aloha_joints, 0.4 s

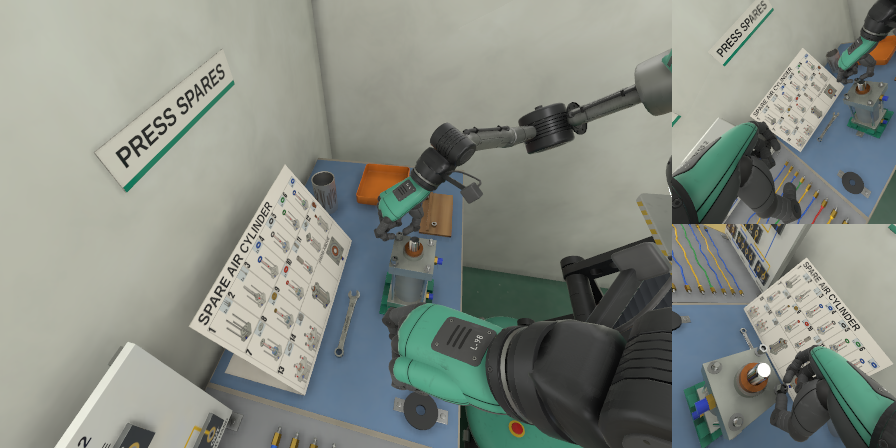R joints 43 19 -47 97 33 -76 18, 514 3 185, -1 0 -100, 85 53 0, 8, tips 18 30 106, 18 62 107, 6 44 65, -10 41 58, -22 41 53. L joints 46 87 -30 117 91 -67 6, 439 322 362, 1 0 -100, -91 42 -1, 32, tips 16 -15 108, 16 -79 108, 6 -43 74, -10 -40 66, -21 -39 59. Torso joints 358. Base. Camera 475 452 729, 25 -63 -74, -96 -26 -10
[0.797, 1.516, -0.517, 2.051, 1.586, -1.163, 0.098, 0.33, 0.016, -0.015, 0.108, 0.016, -0.079, 0.108, 0.006, -0.043, 0.074, -0.010, -0.040, 0.066, -0.021, -0.039, 0.059, 0.752, 0.331, -0.816, 1.698, 0.573, -1.331, 0.321, 0.08, 0.018, 0.030, 0.106, 0.018, 0.062, 0.107, 0.006, 0.044, 0.065, -0.010, 0.041, 0.058, -0.022, 0.041, 0.053, 0.358, 0.000, 0.000, 0.000]

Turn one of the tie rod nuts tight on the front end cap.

[0.797, 1.516, -0.517, 2.050, 1.586, -1.162, 0.097, 0.33, 0.016, -0.014, 0.108, 0.016, -0.079, 0.108, 0.006, -0.043, 0.074, -0.010, -0.040, 0.066, -0.021, -0.039, 0.060, 0.888, 0.324, -0.810, 1.418, 1.170, -1.308, -0.591, 0.08, 0.018, 0.031, 0.106, 0.018, 0.062, 0.107, 0.006, 0.044, 0.074, -0.010, 0.040, 0.064, -0.021, 0.038, 0.058, 0.358, 0.000, 0.000, 0.000]
